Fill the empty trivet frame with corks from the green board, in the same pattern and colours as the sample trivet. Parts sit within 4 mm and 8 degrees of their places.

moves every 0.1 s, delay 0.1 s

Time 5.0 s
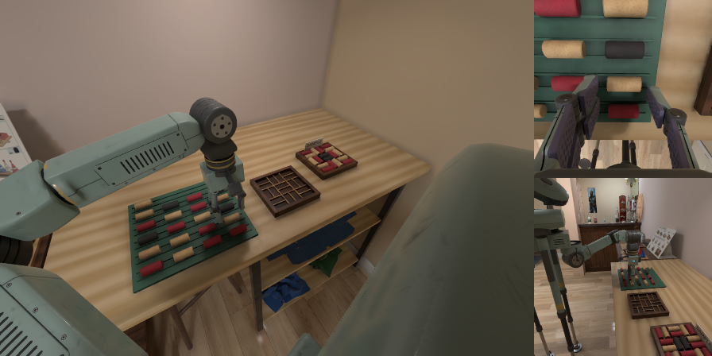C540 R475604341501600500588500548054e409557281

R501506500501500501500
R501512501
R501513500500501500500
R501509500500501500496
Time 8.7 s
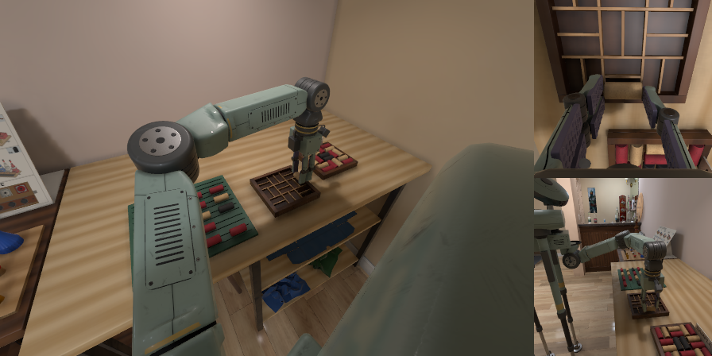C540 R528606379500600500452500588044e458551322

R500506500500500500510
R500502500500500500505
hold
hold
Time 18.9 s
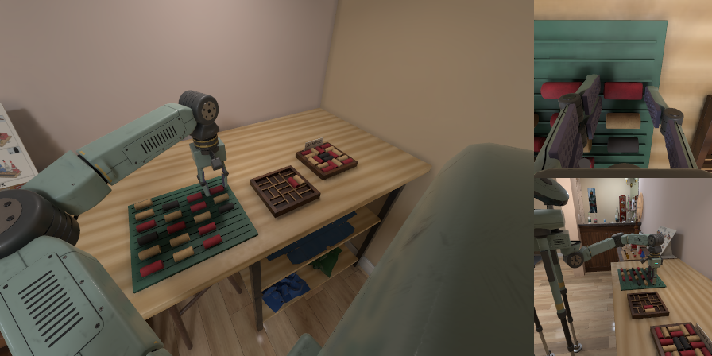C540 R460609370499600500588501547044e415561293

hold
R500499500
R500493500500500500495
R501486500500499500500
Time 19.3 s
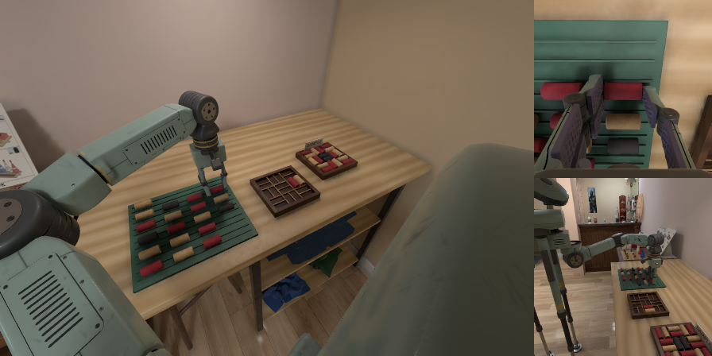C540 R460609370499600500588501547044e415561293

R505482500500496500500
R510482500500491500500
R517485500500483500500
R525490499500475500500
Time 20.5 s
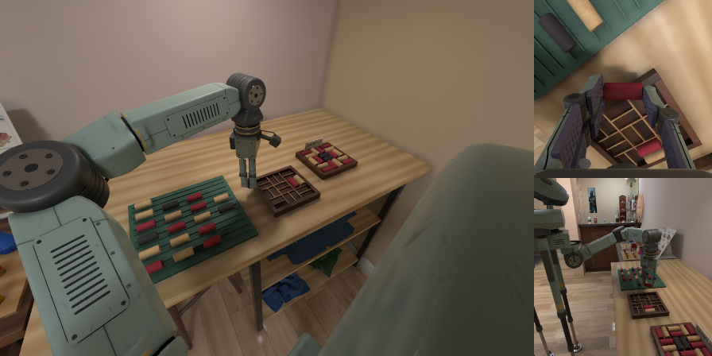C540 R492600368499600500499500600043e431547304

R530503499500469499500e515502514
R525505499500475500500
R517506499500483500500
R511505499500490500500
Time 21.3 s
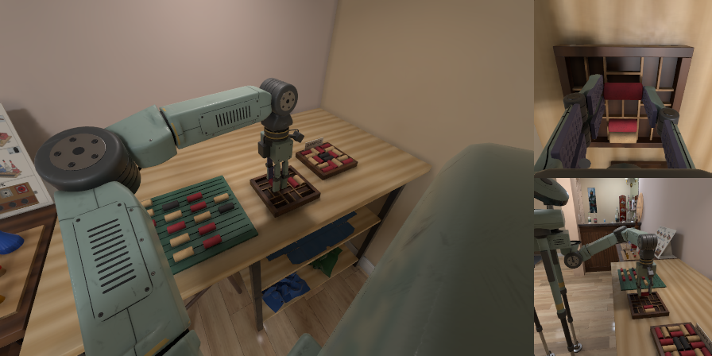C540 R506602368500600500452500588043e438547309

R500506500
R500512500
R500514500
R500512500
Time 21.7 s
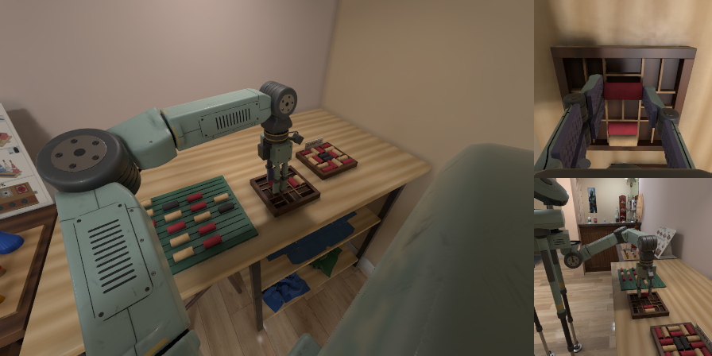C540 R507605368500600500452500588043e437548310

R500508500
R500505500501500500510
R500502500501500500505
hold
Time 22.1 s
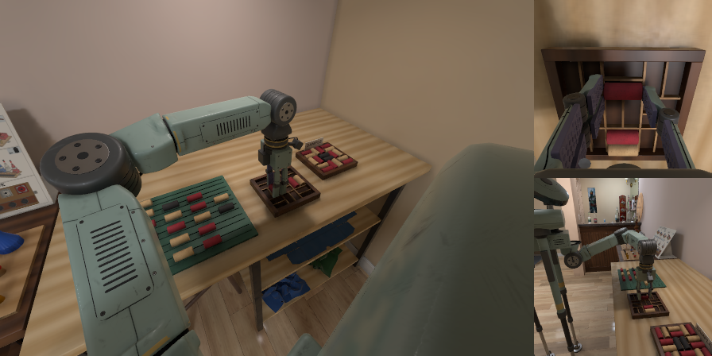C540 R507609368500600500452500588045e437549310

hold
R500499500500500500506
R500493500
R499487500500501500500
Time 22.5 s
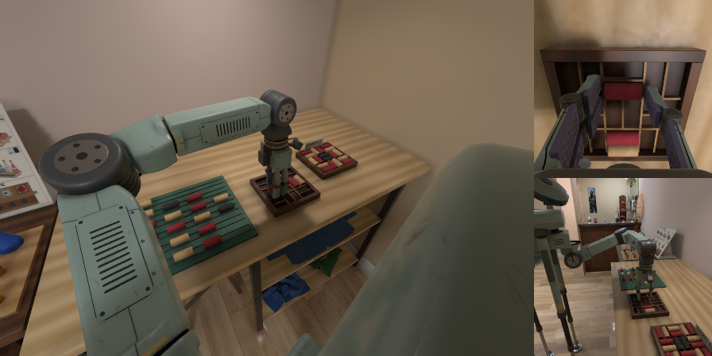C540 R506608368500600500452500588051e437549310

R496482499500504500500
R492481499499509500500
R485486498500517500500
R477493496500524501500
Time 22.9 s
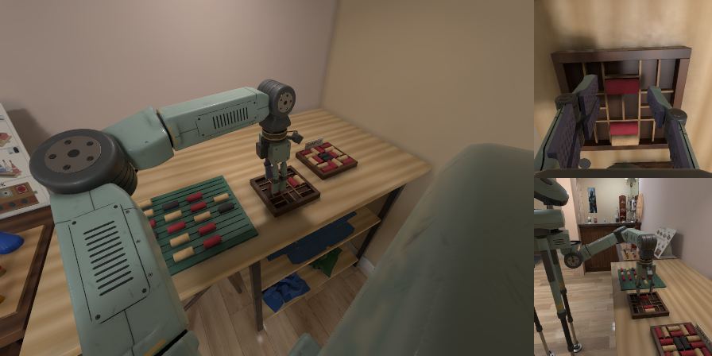C540 R504601367500600500461500592055e435547308

R471497494500530501500
R468499493499535500500
R469500493499536500500
R468500494500536500500
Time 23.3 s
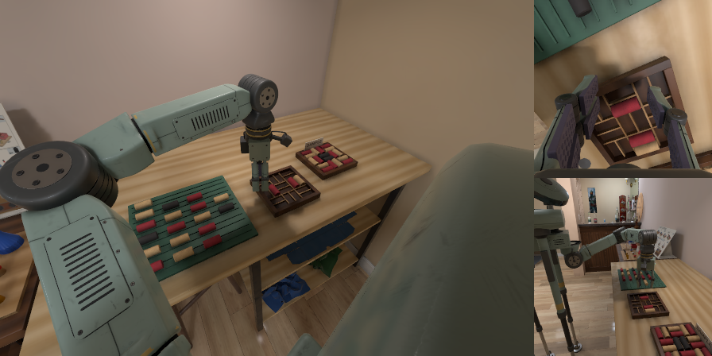C540 R492600365500600500506500600055e426551302

R467500494500536500500
R467501494500536501500
R468504494500535501500
R468506494499535500500
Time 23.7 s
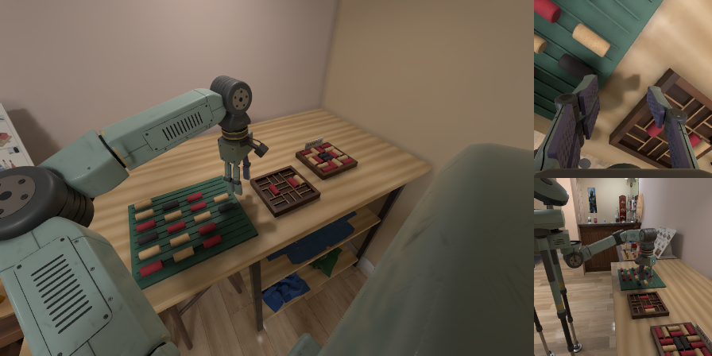C540 R478600363500600501556499583055e418557295

R473508494499531500500e487503483
R478508495500526501500e490496483
R485507497500518501500e493498488
R490505499500511500500
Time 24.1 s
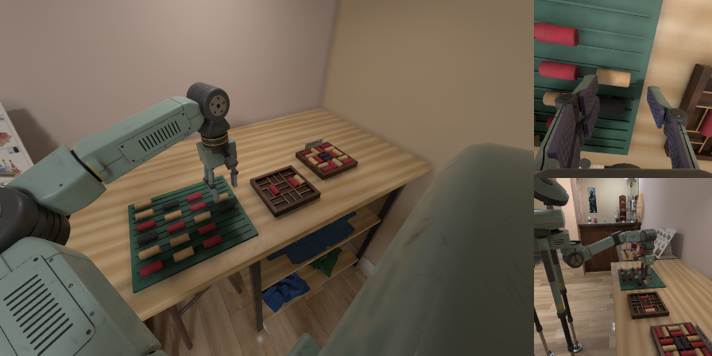C540 R467603360500600501585500552055e413558289

R495503499
hold
hold
hold
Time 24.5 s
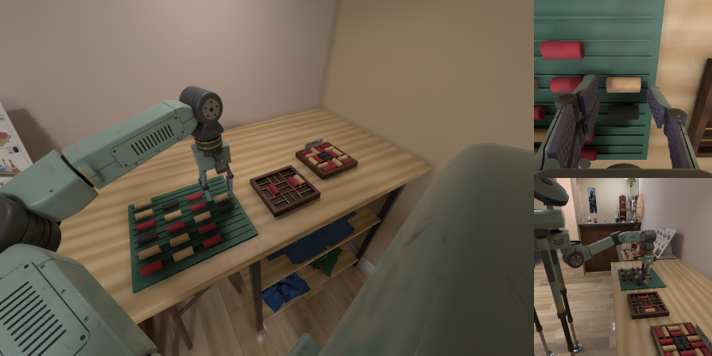C540 R465604360500600500588500547055e412558288

R500506501
R500511501
R501512500
R501509500500500500496
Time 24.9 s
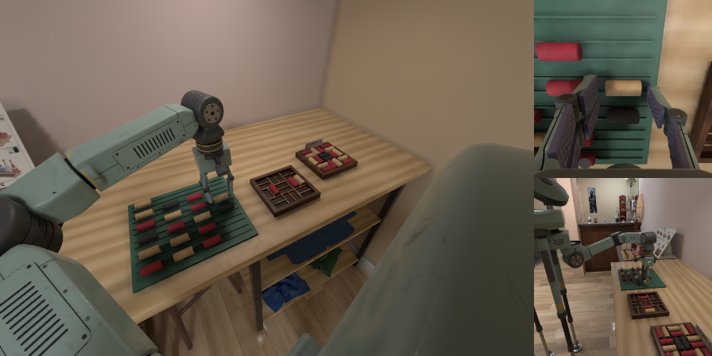C540 R465607360500600500588500547055e412560288

R500505500
R500503500500500500486
hold
hold
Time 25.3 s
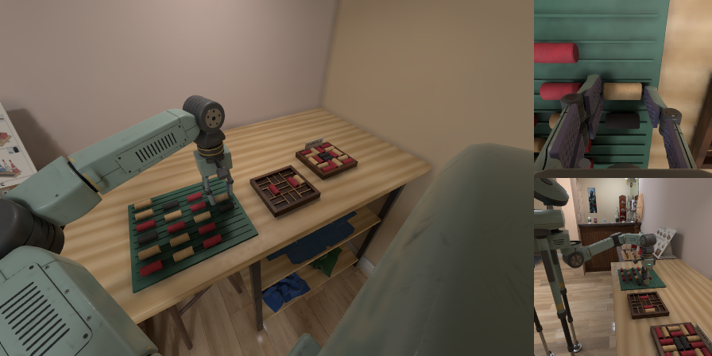C540 R466609360500600500588500547044e412561288

hold
R499499500
R500493500500500500495
R500487500500499500500
R503482501500496500500
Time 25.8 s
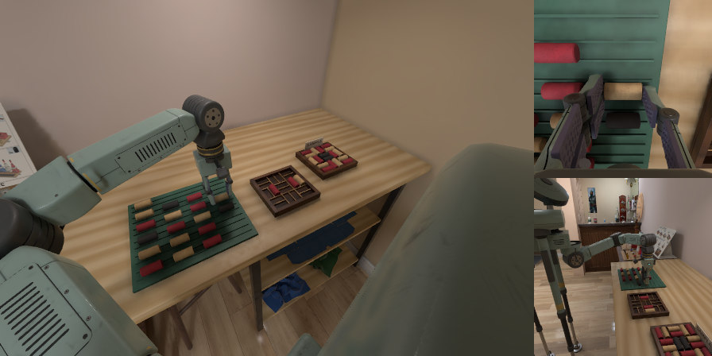C540 R465607360500600500588500547044e412559288

R507482501500491500500
R514485502500483500500
R520490503500476500500
R525495504500470500500
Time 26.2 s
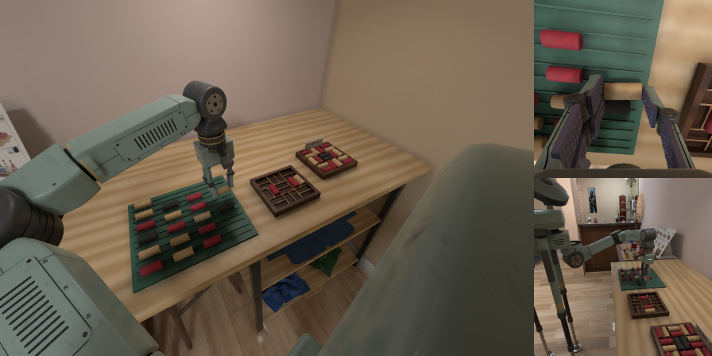C540 R469600361500600500578500563043e416554291

R527498504500465500500
R528500504500464500500
R528500504500464500500
R529500504500464499500
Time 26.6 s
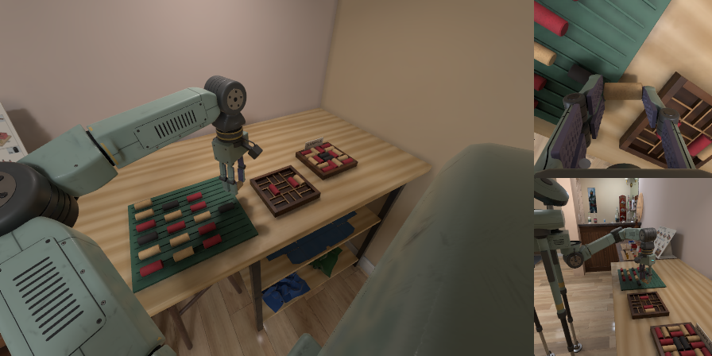C540 R481599362499600500538501593043e423548296

R528500504501465499500e514496514
R528500504501465500500e514502516
R527501504500465500500e516498515
R524503503500469500500e514499513
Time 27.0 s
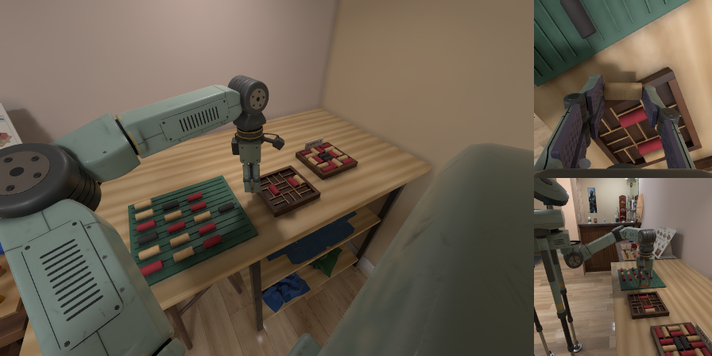C540 R493599364500600500487500599043e429547303

R520505502500475500500e509509513
R513506502500482500500e505511510
R508505502500489499500
R504503500500495499500
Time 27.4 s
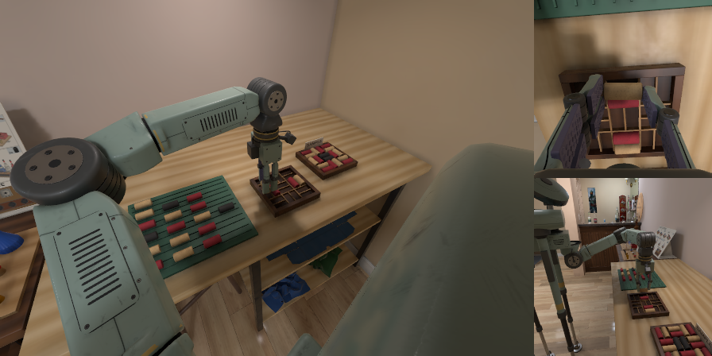C540 R500601365499600500455500589043e432550307

hold
hold
hold
R500506500
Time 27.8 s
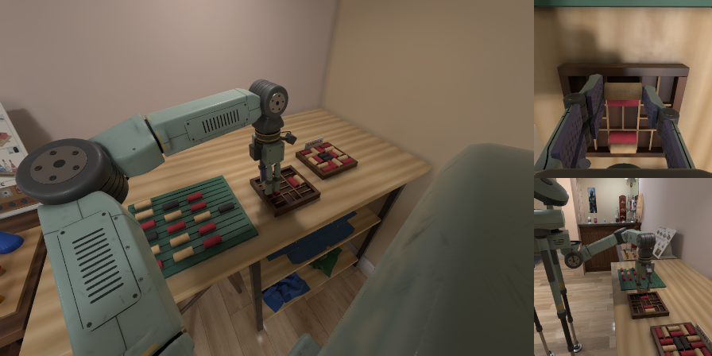C540 R501602365500600500453500588043e432550307

R500512501501500501500
R500514501
R500511500500500500500
R500508499
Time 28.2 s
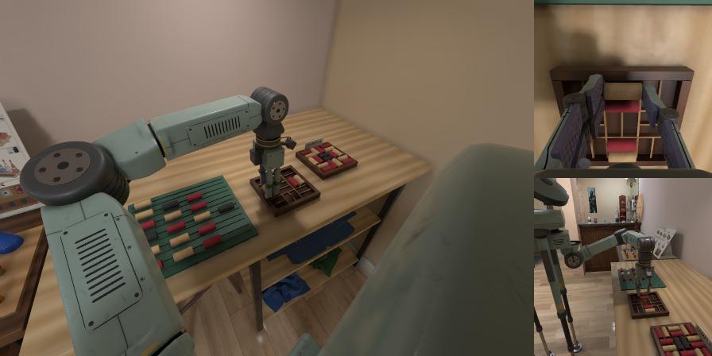C540 R501607365499600500453500588044e432552307

R500505500500500500510
R500502500500500500505
hold
hold
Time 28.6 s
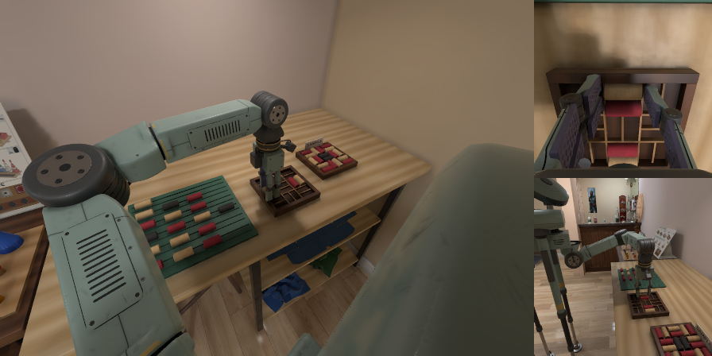C540 R501608365500600500453500588049e432552307

R500499500500500500506
R500494500
R499487500
R496482497500504500500
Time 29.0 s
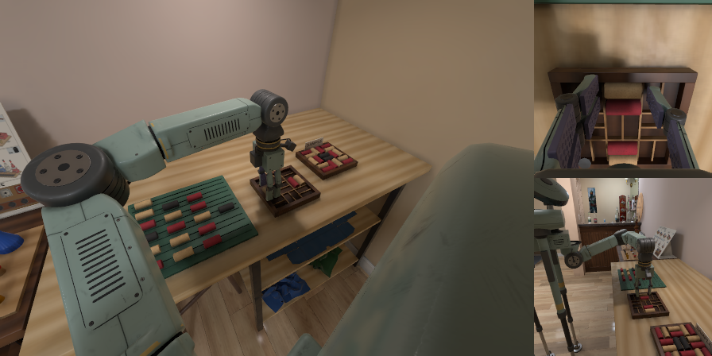C540 R501606365500600500453500588055e432551307

R492481494500509500500
R485486488500517500500
R478492482500524500500
R472497477500530500500
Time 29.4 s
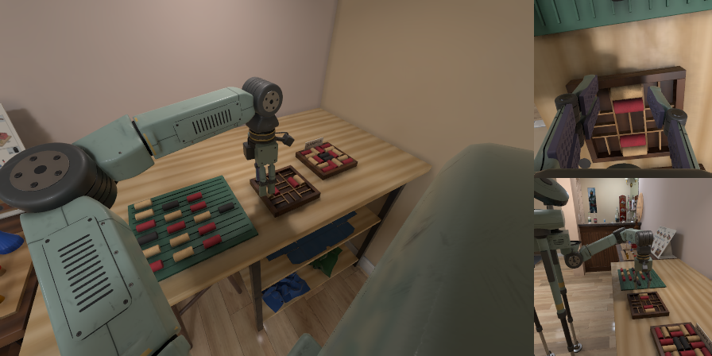C540 R495600360500600501475499597055e426550302

R469499475499534500500
R468500475499535500500
R467500474499536501500
R468500474500535501500e478502467
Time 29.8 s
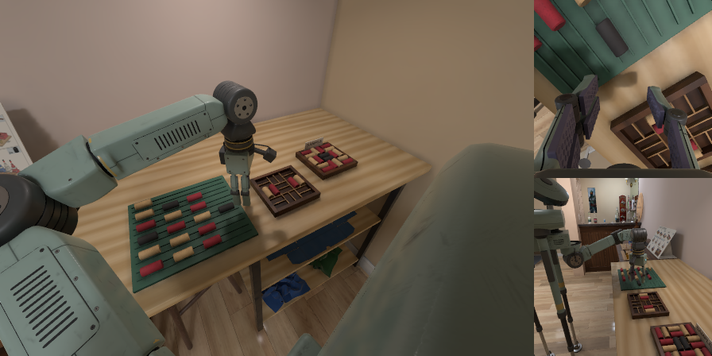C540 R481599349500600501525499597055e415556290

R468501474499536500500e478502464
R468503474499535500500e481502463
R468507475499535500500e482504462
R473508478499531501500e485507468
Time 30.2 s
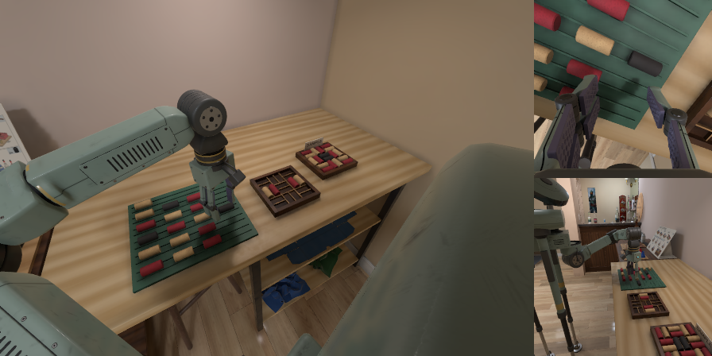C540 R467601338500600501570499571055e406557274

R478508482499525501500e489506474
R485507488499517500500e494498479
R490505492499511500500e497495485
R496502496e499497494
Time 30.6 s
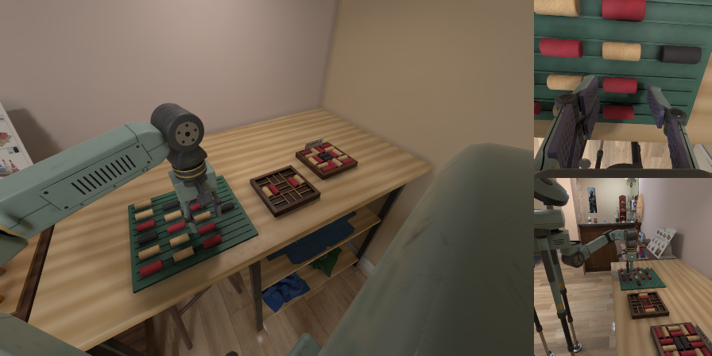C540 R460604333500600500587500549055e402558265

R499501499500501500500e500499498
hold
hold
R501505501
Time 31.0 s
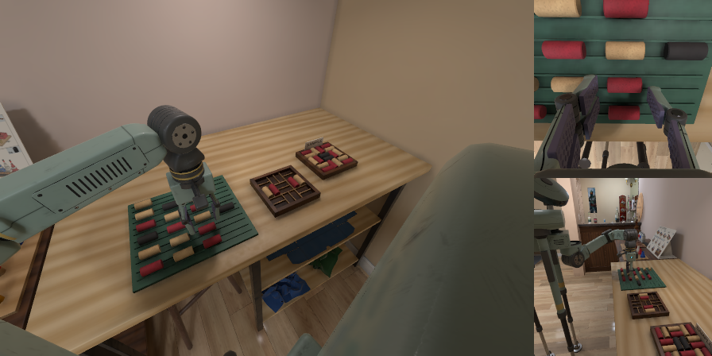C540 R460604332500600500588500548055e402557264

R502510501500501500500
R501512500
R500509500500500500496
R500506500
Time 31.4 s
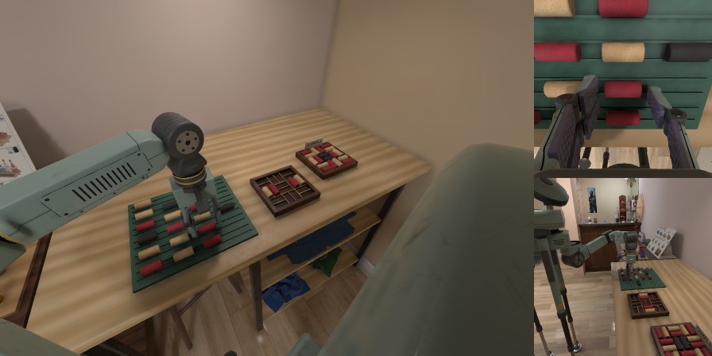C540 R460608333500600500588500547054e402559265

R500503500500500500486
hold
hold
hold
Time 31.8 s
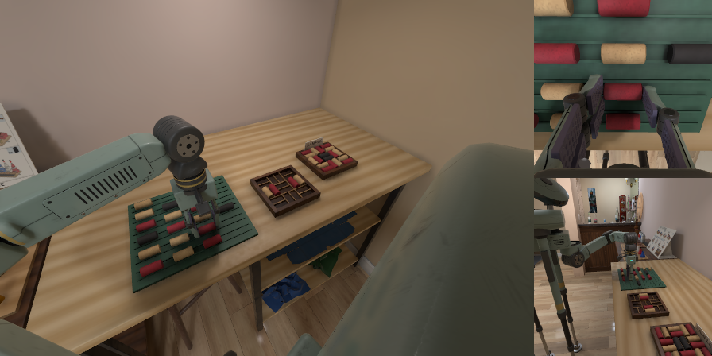C540 R460609333500600500588500547044e402560265

R500499500
R500494500500500500495
R501487501
R506482505
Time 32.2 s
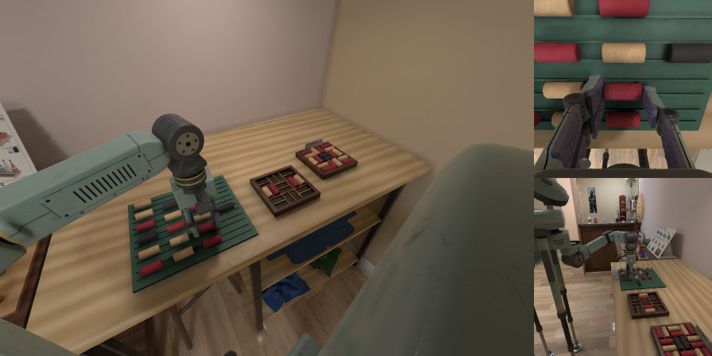C540 R460606333500600500588500547044e402558265

R511481511
R521485522
R531490533
R539496541
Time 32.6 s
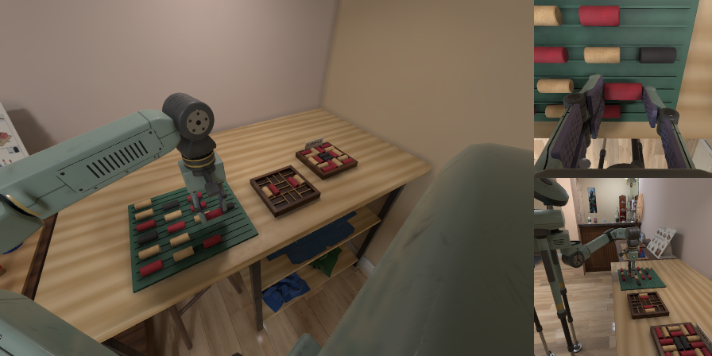C540 R469600341500600499588501547043e408553277

R543499545
R545500546
R546500548
R546501548
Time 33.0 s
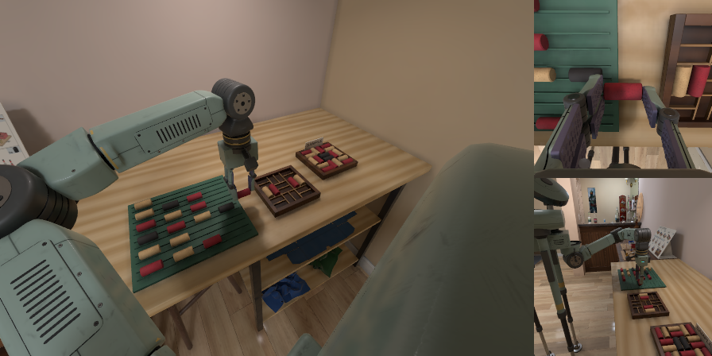C540 R488599361500600499588501547043e424551299

R544501547
R545501548
R543501546
R539504541
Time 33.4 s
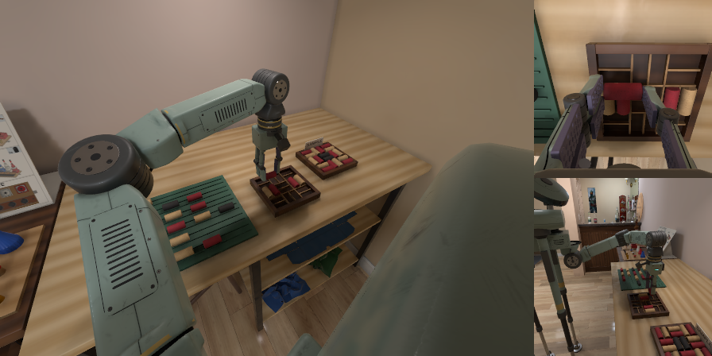C540 R507599380500600498588501547043e445552317

R531506534
R521507523
R513506515
R505503507
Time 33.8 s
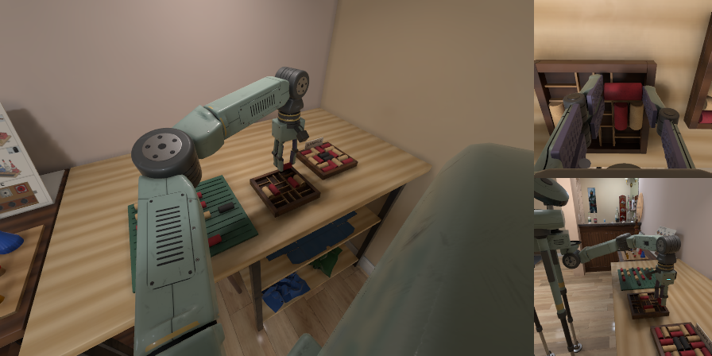C540 R517602391500600499588501547043e459554323

hold
hold
hold
R500506500
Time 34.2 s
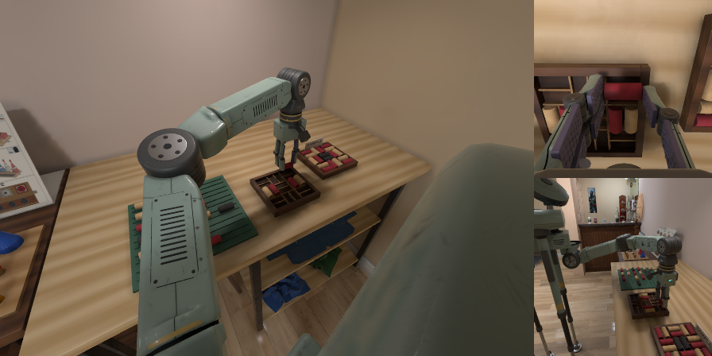C540 R518602391500600500588500547043e459555324

R499512500
R499514500
R499512500
R500509500
